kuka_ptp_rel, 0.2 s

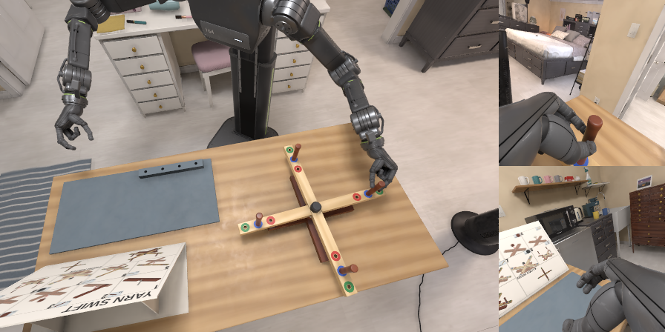R joints 80 54 -96 87 46 -17 110, 672 -211 171, 35 74 -58, 91 -43 0, 44, tips 12 11 104, 20 68 105, 5 68 105, -8 34 55, -17 33 50. L joints -30 41 46 107 17 -52 106, 375 660 131, 79 10 -60, 14 -99 3, 5, tips 13 -26 105, 13 -49 106, 6 -37 53, -8 -36 47, -18 -35 43. Torso joints 739. Base. Camera 807 435 767, -44 -21 -88, -45 89 1

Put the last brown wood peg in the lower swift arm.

R: GRIP(44.2)
L: GRIP(0.0)
L: SET_thumb({thumb_x 0.0, thumb_y 2.0, thumb_z 0.0})
L: SET_index({index_x -0.6, index_y -2.0, index_z 0.9})
